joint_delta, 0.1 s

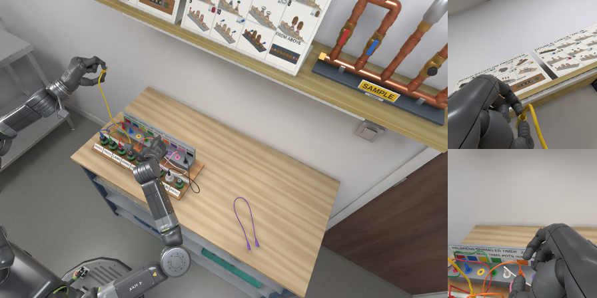R joints 98 34 -67 91 64 -58 81, 631 -40 1120, 20 67 -71, 98 -14 14, 13, tips 17 27 106, 17 67 108, 6 44 74, -10 40 66, -21 39 60. L joints 114 33 -66 82 27 -35 63, 665 110 1415, 89 -36 -29, -30 2 -95, 1, tips 18 -34 106, 19 -56 108, 6 -45 63, -10 -42 56, -22 -42 51. Torso joints 224. Base. Camera 205 -531 2035, 53 20 -83, 49 -87 10

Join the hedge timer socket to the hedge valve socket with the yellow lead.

R496475484552456428629501t500500501i500499500m500500500r500500500l500500500 L553468486406568573427499t501491496i502509494m500500500r500500500l500500500 B500500500
